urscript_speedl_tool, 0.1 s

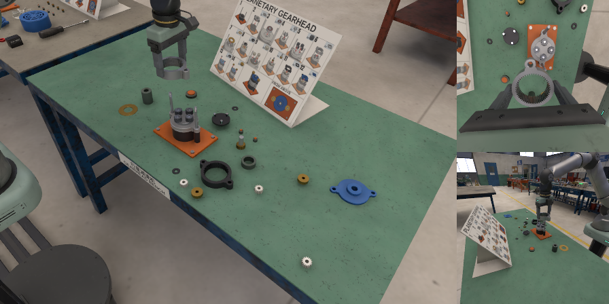R -143 491 824, 0 100 0, -56 0 -83, 82. Base. Camera 1509, 2 71 71, 100 -3 0

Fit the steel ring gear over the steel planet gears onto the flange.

speedl(in_tool([0.196, 0.098, 0.011, -0.06, -0.03, 0.40]), a=5)
rq_move(98)
set_base([0.000, 0.000, 0.00])
